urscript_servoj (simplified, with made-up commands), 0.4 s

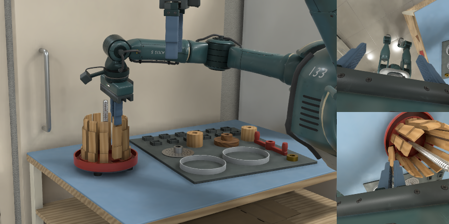R joints 97 37 -92 66 -97 97 -9, 589 -308 170, 4 -19 -98, 60 -78 18, 6. L joints 151 25 -119 87 -38 97 -129, 398 125 415, 0 0 -100, 0 -100 0, 110. Torso joints 397. Base. Camera 326 1071 508, 8 -97 -22, -100 -9 2
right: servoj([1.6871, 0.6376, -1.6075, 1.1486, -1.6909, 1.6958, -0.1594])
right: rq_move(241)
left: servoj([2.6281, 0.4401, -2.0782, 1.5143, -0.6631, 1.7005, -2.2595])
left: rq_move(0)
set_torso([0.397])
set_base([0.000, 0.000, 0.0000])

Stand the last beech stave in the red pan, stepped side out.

right: servoj([1.6795, 0.6370, -1.6105, 1.1102, -1.7005, 1.6771, -0.1967])
right: rq_move(255)
set_base([0.000, 0.000, -0.0003])
